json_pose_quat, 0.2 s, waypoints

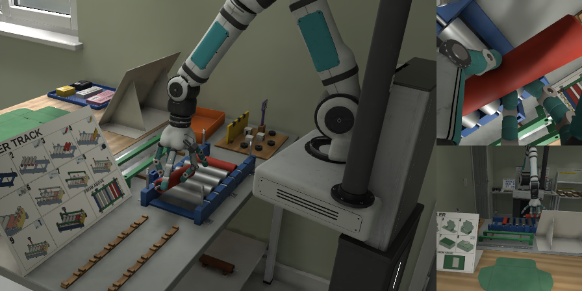R 445 158 122, -2 11 -99, 99 14 0, 34, tips 0 -26 146, 112 -36 130, 13 21 146, -14 20 146, -110 -36 130. Base. Camera -289 1046 756, 51 -75 -42, -81 -58 7
{"arm": {"position": [0.445, 0.158, 0.122], "rotation": [0.046, -0.655, -0.753, -0.037], "gripper": 0.034, "thumb": [0.000, -0.026, 0.146], "index": [0.112, -0.036, 0.130], "middle": [0.013, 0.021, 0.146], "ring": [-0.014, 0.020, 0.146], "little": [-0.110, -0.036, 0.130]}, "base": [0.000, 0.000, 0.000]}

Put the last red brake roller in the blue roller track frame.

{"arm": {"position": [0.456, 0.090, 0.123], "rotation": [0.071, -0.819, -0.569, -0.030], "gripper": 0.019, "thumb": [0.000, 0.004, 0.126], "index": [0.111, -0.036, 0.130], "middle": [0.000, -0.003, 0.131], "ring": [-0.001, -0.004, 0.130], "little": [-0.111, -0.037, 0.129]}}
